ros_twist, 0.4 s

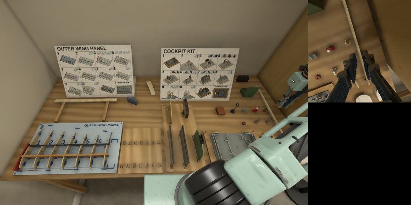R 440 -533 956, -3 -6 -100, -10 -99 7, 16. Base. Head -1 52. Camera -4 134 1535, 62 -1 -78, -1 -100 0

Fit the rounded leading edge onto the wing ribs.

twist: {linear: {x: 0.001, y: 0.000, z: -0.045}, angular: {x: 0.00, y: 0.00, z: 0.00}}
gripper: {position: 0.016}
cmd_vel: {linear: {x: 0.000, y: 0.000}, angular: {z: 0.000}}
head: {pan: 0.00, tilt: 0.00}
